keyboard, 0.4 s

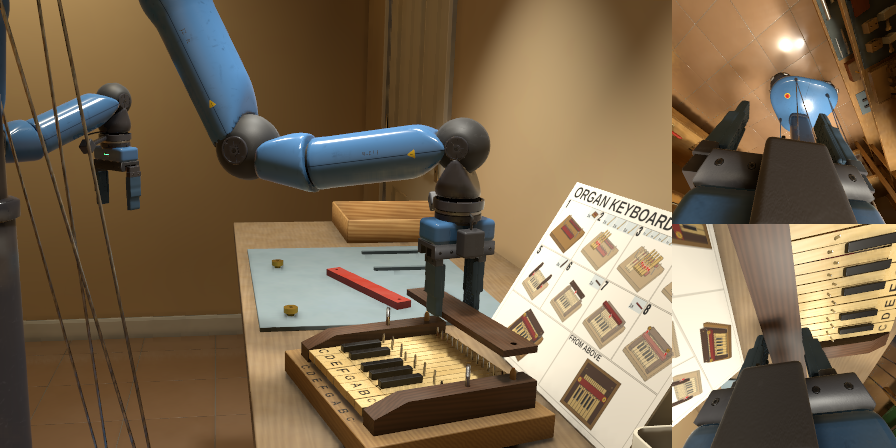R 172 330 1002, 0 100 1, -93 0 -38, 49. L -481 315 1632, 0 100 0, 82 0 -58, 94. Base. Camera 1300, 0 21 98, 100 -2 0

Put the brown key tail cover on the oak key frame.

R> d1 f14 s5 x10
